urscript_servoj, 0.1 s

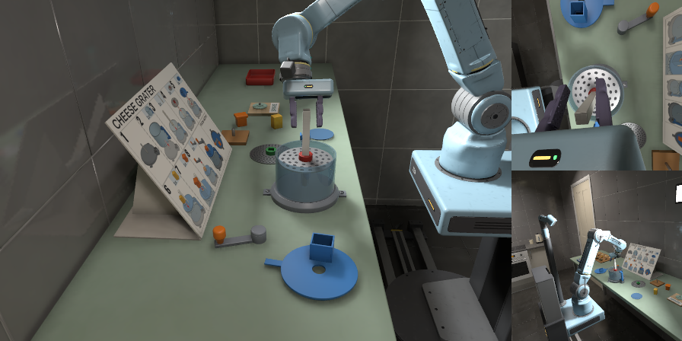R joints -8 24 8 99 19 66 63, 531 226 202, -4 56 -82, 100 6 0, 42. Torso joints 486. Base. Camera 530 1034 536, 10 -87 -49, -99 -9 -4
servoj([-0.1322, 0.4214, 0.1482, 1.7239, 0.3388, 1.1476, 1.0949])
rq_move(107)
set_torso([0.486])
set_base([0.000, 0.000, 0.0000])

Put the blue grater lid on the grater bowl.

servoj([-0.2550, 0.4740, 0.1564, 1.5579, 0.1835, 1.2523, 1.1767])
